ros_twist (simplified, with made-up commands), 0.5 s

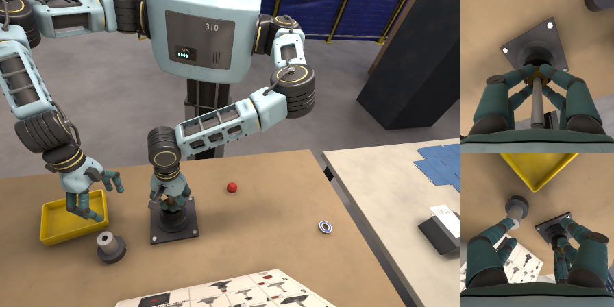R 537 -155 999, 6 25 -97, -99 17 -2, 70, tips 19 -43 131, 19 43 131, -19 43 131, -19 -43 131. L 483 1 958, 0 0 -100, -11 -99 0, 6, tips 19 11 129, 19 -11 129, -19 -11 130, -19 12 130. Base. Camera 814 144 1544, -69 0 -73, -12 99 11

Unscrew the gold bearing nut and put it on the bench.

right_twist: {linear: {x: -0.157, y: -0.047, z: 0.019}, angular: {x: 0.47, y: -0.10, z: -0.14}}
right_gripper: {position: 0.071}
right_thumb: {thumb_x: 0.000, thumb_y: 0.000, thumb_z: 0.000}
right_index: {index_x: 0.000, index_y: 0.000, index_z: 0.000}
right_middle: {middle_x: 0.000, middle_y: 0.000, middle_z: 0.000}
right_ring: {ring_x: 0.000, ring_y: 0.000, ring_z: 0.000}
left_twist: {linear: {x: 0.001, y: -0.001, z: 0.000}, angular: {x: 0.00, y: 0.00, z: 2.09}}
left_gripper: {position: 0.000}
left_thumb: {thumb_x: 0.000, thumb_y: 0.000, thumb_z: 0.000}
left_index: {index_x: 0.000, index_y: 0.000, index_z: 0.000}
left_middle: {middle_x: 0.000, middle_y: 0.000, middle_z: 0.000}
left_ring: {ring_x: 0.000, ring_y: 0.000, ring_z: 0.000}
cmd_vel: {linear: {x: 0.000, y: 0.000}, angular: {z: 0.000}}
